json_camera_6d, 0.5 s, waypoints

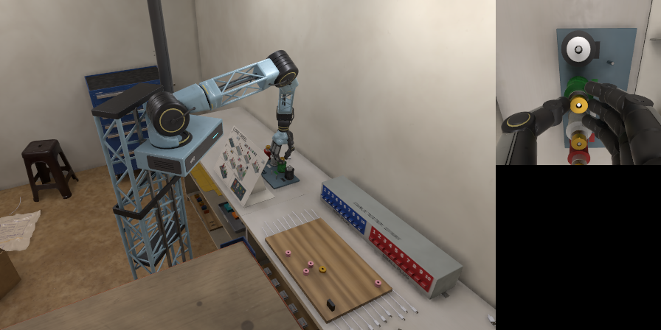R 200 -46 2030, 1 85 53, -92 21 -32, 24, tips 0 -24 175, 30 18 177, 0 24 178, -30 17 176. Base. Camera 1156, -2 -85 -53
{"arm": {"position": [0.200, -0.046, 2.030], "rotation": [0.385, 0.486, -0.785, -0.923, 0.215, -0.320], "gripper": 0.024, "thumb": [0.000, -0.024, 0.175], "index": [0.030, 0.018, 0.177], "middle": [0.000, 0.024, 0.178], "ring": [-0.030, 0.017, 0.176]}, "base": [0.000, 0.000, 0.000]}

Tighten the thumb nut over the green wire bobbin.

{"arm": {"position": [0.200, -0.044, 2.028], "rotation": [-0.528, 0.455, -0.717, -0.849, -0.272, 0.452], "gripper": 0.010, "thumb": [0.000, -0.016, 0.172], "index": [0.030, 0.018, 0.177], "middle": [0.000, 0.016, 0.176], "ring": [-0.030, 0.017, 0.176]}, "base": [0.000, 0.000, 0.000]}
